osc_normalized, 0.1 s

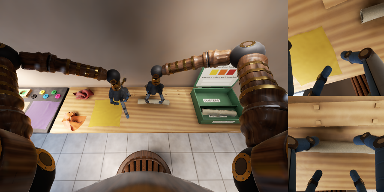R 622 -82 95, 0 0 -100, -73 -69 0, 118, tips 0 -68 179, 70 0 179, 0 70 179, -69 0 179. L 550 175 129, 0 0 -100, 42 -91 0, 39, tips 0 30 179, 143 0 160, 0 -30 178, -145 0 159. Base. Head 0 56. Camera 110 1 873, 55 0 -83, 0 -100 0

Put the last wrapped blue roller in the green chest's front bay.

[0.000, 0.002, -0.010, 0.000, 0.000, 0.000, -0.12, 0.000, 0.013, 0.000, -0.009, 0.000, 0.000, 0.000, -0.011, 0.000, 0.009, 0.000, 0.000, 0.000, 0.000, 0.000, 0.000, 0.000, 0.000, 0.59, 0.000, 0.000, 0.000, 0.000, 0.000, 0.000, 0.000, 0.000, 0.000, 0.000, 0.000, 0.000, 0.000, 0.000, 0.000, 0.000, 0.000]
